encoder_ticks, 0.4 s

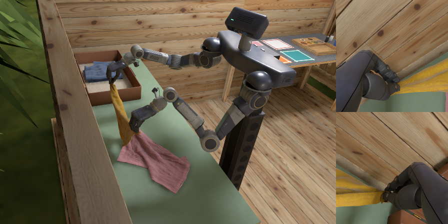R joints 67 65 -63 81 57 -58 2, 611 -420 288, 26 0 -97, 97 1 26, 0, tips 20 42 125, 22 55 127, 5 40 122, -13 47 122, -27 49 109. L joints -3 44 -28 91 -6 -85 30, 608 44 287, 26 0 -97, -97 -1 -26, 0, tips 15 -37 125, 22 -52 126, 6 -51 126, -13 -48 122, -28 -49 109. Torso joints 664. Base. Camera 950 1087 1165, -36 -73 -58, -92 38 9
2813,2784,1330,2974,2696,1392,2075,0,20,42,125,22,55,127,5,40,122,-13,47,122,-27,49,109,2011,2549,1733,3082,1977,1080,2393,0,15,-37,125,22,-52,126,6,-51,126,-13,-48,122,-28,-49,109,664,0,0,2048

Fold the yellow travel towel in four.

2818,2785,1337,2957,2711,1396,2049,0,22,86,95,18,23,111,6,34,117,-13,48,122,-27,50,109,2009,2552,1733,3080,1976,1080,2395,0,22,-85,96,17,-22,110,5,-35,117,-13,-47,122,-28,-49,109,664,0,0,2048
